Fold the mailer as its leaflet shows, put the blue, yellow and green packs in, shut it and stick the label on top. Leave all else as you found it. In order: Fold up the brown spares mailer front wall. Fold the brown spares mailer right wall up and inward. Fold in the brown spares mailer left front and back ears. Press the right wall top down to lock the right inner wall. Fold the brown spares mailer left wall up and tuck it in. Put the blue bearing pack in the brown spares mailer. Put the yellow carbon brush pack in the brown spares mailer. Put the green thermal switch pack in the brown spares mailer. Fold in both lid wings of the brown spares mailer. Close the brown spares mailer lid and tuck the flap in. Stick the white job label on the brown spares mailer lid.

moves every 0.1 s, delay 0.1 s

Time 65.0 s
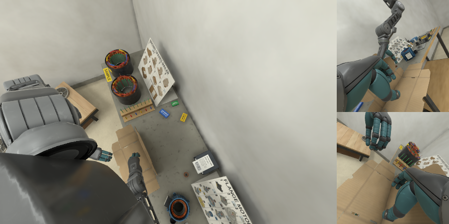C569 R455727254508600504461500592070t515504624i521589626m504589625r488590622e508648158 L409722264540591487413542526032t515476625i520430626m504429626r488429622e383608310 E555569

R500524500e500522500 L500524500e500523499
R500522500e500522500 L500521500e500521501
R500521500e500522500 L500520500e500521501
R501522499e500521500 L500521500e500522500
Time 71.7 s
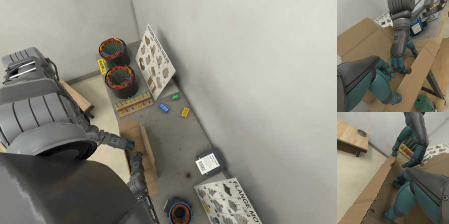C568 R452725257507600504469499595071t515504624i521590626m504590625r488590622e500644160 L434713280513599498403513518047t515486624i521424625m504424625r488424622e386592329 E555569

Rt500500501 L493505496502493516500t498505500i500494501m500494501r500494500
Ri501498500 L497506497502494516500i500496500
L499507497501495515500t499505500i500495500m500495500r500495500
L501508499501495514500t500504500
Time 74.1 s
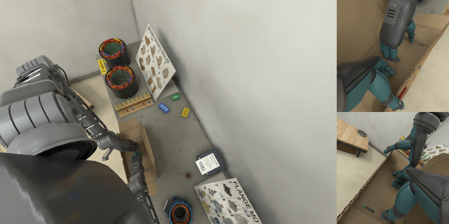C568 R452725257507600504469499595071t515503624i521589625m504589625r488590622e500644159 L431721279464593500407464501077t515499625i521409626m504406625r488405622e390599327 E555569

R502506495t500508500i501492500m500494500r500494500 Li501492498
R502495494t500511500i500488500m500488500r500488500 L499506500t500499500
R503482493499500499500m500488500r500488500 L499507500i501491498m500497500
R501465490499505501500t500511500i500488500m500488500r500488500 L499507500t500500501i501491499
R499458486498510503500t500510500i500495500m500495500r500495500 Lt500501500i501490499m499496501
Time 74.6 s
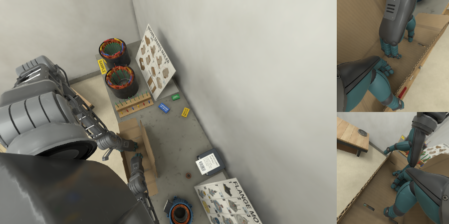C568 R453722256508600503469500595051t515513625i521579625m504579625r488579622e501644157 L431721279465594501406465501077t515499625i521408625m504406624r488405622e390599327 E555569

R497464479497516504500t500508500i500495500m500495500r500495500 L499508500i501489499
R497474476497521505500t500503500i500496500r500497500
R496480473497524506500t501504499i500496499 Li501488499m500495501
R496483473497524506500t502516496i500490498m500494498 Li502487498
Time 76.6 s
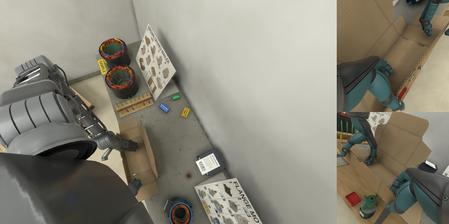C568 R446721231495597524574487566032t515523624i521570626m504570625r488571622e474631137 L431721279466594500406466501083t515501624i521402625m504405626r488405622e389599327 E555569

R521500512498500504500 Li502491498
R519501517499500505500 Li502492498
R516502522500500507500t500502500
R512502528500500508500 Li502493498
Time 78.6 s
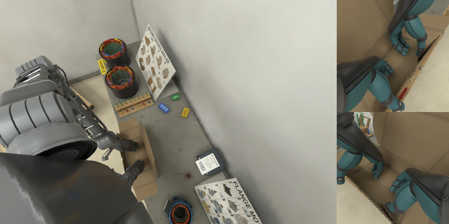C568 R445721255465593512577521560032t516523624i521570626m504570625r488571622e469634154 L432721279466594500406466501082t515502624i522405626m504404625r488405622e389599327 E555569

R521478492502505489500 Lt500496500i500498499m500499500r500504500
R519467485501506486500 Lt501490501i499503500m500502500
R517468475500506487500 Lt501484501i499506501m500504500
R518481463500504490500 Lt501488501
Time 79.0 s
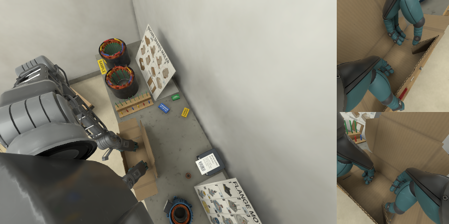C568 R452713252478596516583510556033t515522624i521570626m504570625r488571622e468632149 L432721279466594500406466501079t515500625i521406625m504406625r488408622e389599327 E555569

R519495454501502494500t500501500 Lt500494500m500503500r500502500
R519503450502500496500e523492459 Lt500499500i500503500m500501500r500503500
R523507454502500497500e527493463 Lt500501500i500501500
R528511461501499497500e527495470 Lt500502500m500499500
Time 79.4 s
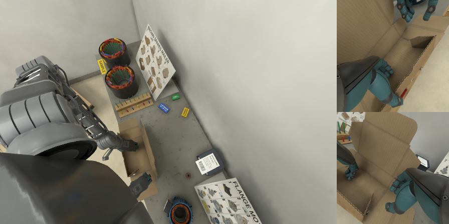C568 R460708236488598518585501553032t516523624i521570626m504570625r488571622e472628133 L432721279467594500406467501070t515493625i520407626m504409625r488410622e389600327 E555569

R533515477e525500482 Lt500502499i501500500
R539520498499498500500 Li501499500
R540521516499497501500 Li501500500r500501500
R534520524499497502500 Lt500499500i501501500m500502500r500503500
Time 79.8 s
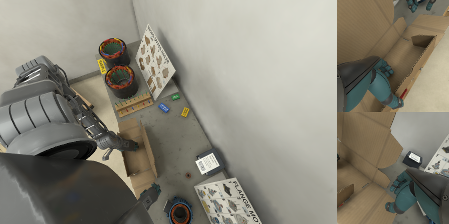C568 R473714226490598518584498554032t516523624i521570626m504570625r488571622e482628125 L432721279466594500406466501073t515496624i520408625m504408625r488412622e389600327 E555569

R518516524499498502500
R497509522
R481504513500499500500
R476501501
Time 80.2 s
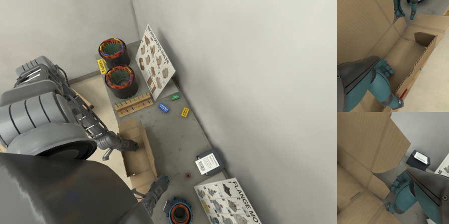C568 R481721236488598517582501557032t516523624i521570626m504570625r488571622e485633133 L433721279466594500406466501072t515496624i521408625m504410625r488414622e389600327 E555569

R478500493501500498500
R478501492
R476501495502500498500
R475500499502500498500
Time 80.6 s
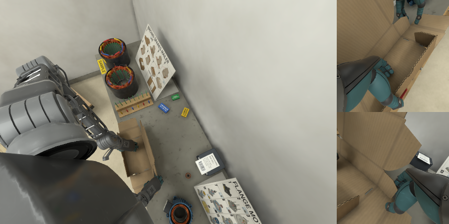C568 R472721235490598518582498557033t516523624i521571626m504570625r488571622e481633134 L432721279466594500406466501072t515496624i521408625m504410625r488414622e389600327 E555569

R475499504503500498500
R475500511504500498500
R477500517505499499500
R481501523505499499500
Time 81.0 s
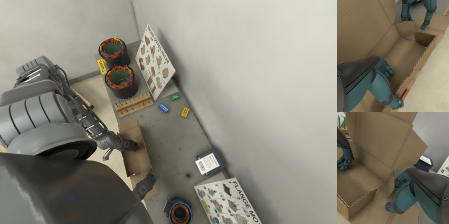C568 R463721237493597522582493557033t516523624i521571626m504570625r488571622e476632138 L432721279466594500406466501072t515496624i521408625m504410625r488414622e389600327 E555569

R487501526505498498500
R493501529504497497500
R500501526503497496500i501500499
R506502523504499495500
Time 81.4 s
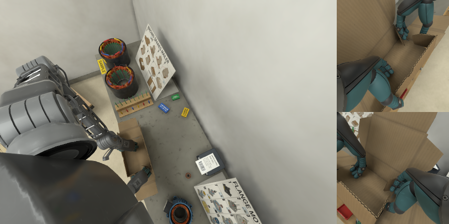C568 R457721248495596528580487558032t515523624i521570625m504570625r488571622e474635147 L432721279466594500406466501072t515496624i521408625m504410625r488414622e389600327 E555569

R505499513501499497500
R499493501495498503500i500501501
R494486492490496508500m500501501
R494480488488494510500e494491479
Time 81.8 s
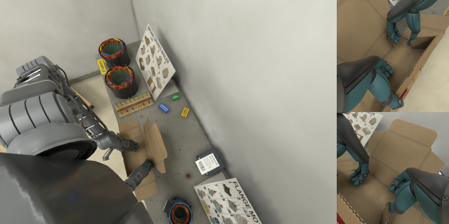C568 R459720254497596528579485560032t515523624i522570625m504570625r488571622e474636151 L432721279466594500406466501072t515496624i521408625m504410625r488414622e389600327 E555569

R496475488489491509500m500501501
R498471489490489508500
R500473480493487503500t500495500i500505500m500505500r500505500
R505478466498487493500
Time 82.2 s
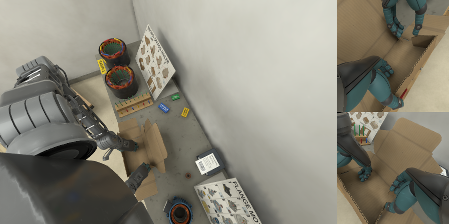C568 R456711249482598512572504569032t515523624i521570626m504571626r488571622e472632143 L432722279466594500406466501072t515496624i521408625m504410625r488414622e389600327 E555569

R505487452502486485500
R500493448505485481500
R496499448507484480500
R493503449508484480500e528489471
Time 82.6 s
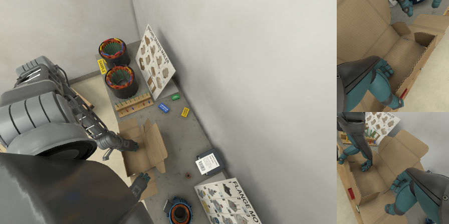C568 R458704232496599510557494582042t515518624i522575626m504575626r488576622e479627127 L432721279466594500406466501072t515496624i521408625m504410625r488414622e389600327 E555569

R490510454510484483500e531495481
R488519461514483487500
R486526470516482493500
R487528481517482500500
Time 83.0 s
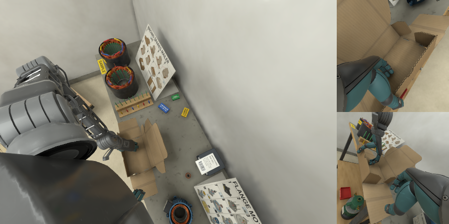C568 R455708214516595526532470590042t515518624i522575626m504576626r488576622e491625118 L432722279466594500406466501072t515496624i521408625m504410625r488414622e389600327 E555569

R491522490514486504500
R496512496
hold
R498499500500500501500
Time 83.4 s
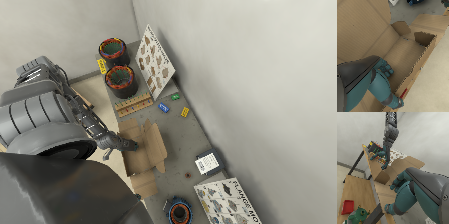C568 R451716209509588546516453587042t515518624i521575626m504576626r488576622e500630122 L433722279466594500406466501072t515496624i521408625m504410625r488414622e389600327 E555569

hold
hold
R499512500t500497500i500503499m500503499r500503500 L493508500501500503500
R499523500 L493508500501500501500
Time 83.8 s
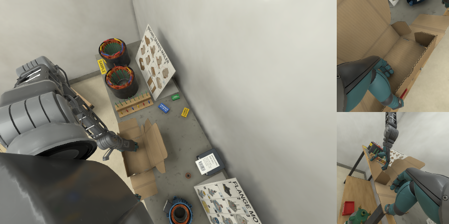C568 R450716209508588546516453587042t515518624i521575626m504576626r488576622e500630122 L432722279466594500406466501072t515496624i521408625m504410625r488414622e389600327 E555569

R499528500i499502500m500502500 L492509501501500500500
R500526500 L492510501501500500500
R505518507 L493510500501500500500
R509508515 L493510500501500501500
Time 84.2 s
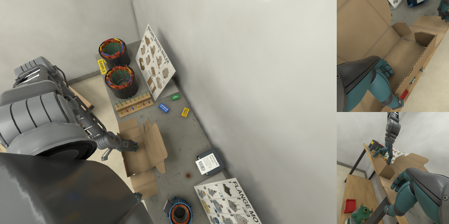C568 R450726210508588546516453587048t515516624i521578625m504578625r488579622e498634129 L432722279471596500404471501072t515496624i521408625m504410625r488414622e388600326 E555569

R511502516 L493509500
R509499512
R504496506
R502492502
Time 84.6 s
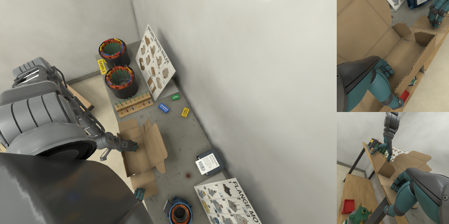C568 R454728216508588546516453587048t515515624i521578625m504578626r488579622e499635131 L432723279473596500404473501071t515496624i521409625m504411625r488414622e388599325 E555569

R502487501
R502481501t499503500
R502472504
R501464507t499504500
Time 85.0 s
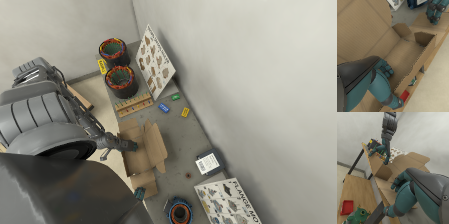C568 R455723216508588546516453587050t516513624i521578625m504578626r488579622e501634128 L432722279473596500404473501071t515496624i521409625m504411625r488414622e388599325 E555569

R499459513
R495459517
R491461525
R489466529e480497499
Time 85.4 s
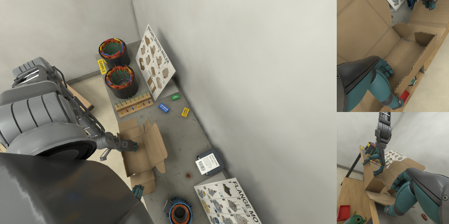C568 R454707222508588546516453587047t515516624i521578625m504578626r488579622e501630121 L432722279473596500404473501071t515496624i521409625m504411625r488414622e387599325 E555569

R486471535e475501506
R485478538
R484486542
R483494542t501501500
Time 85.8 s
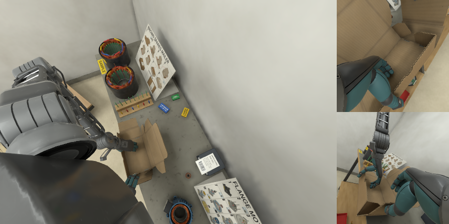C568 R450695236508588546516453587047t514516624i521578625m504578626r488579622e492630124 L432722279473596500404473501071t515496624i521409625m504411625r488414622e388599325 E555569

R485501537
R490504526r500496500
R499501502t501506500i500497500m500498500r500494500
R507498480t502509499i500495499m500497499r500498500
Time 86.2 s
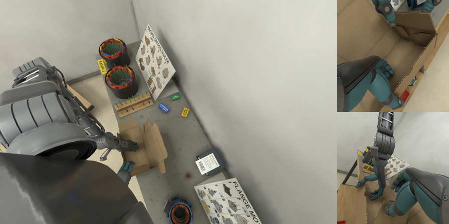C568 R444694251508588546516453587048t514515624i521578625m504578626r488578622e483634134 L432722279473596500404473501071t515496624i521409625m504411625r488414622e387599325 E555569

R514500461t502511499
R517504452t501507499i500497500m500497500r500496500
R517508448499498500500t500496501i500502501m500500501r500501500
R514508448498495500500t500493501r500501500
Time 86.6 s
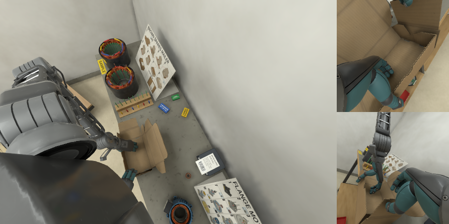C568 R448695238508588546516453587035t515524624i521573625m504575625r488575622e491630125 L432722279473596500404473501071t515496624i521408625m504411625r488414622e388599325 E555569

R511501448496491500500t500494501m500501500
R507493448494488500500t500498500
R504489452494488500500
R503490461495490500500
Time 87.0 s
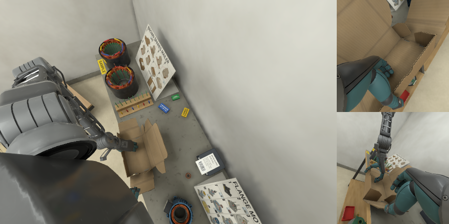C568 R453695217503591542506458591043t515518625i521575626m504575625r488575622e504622112 L432722279473596500404473501071t515496624i521409625m504411625r488414622e387599325 E555569

R502494477497494500500t500501500
hold
hold
hold
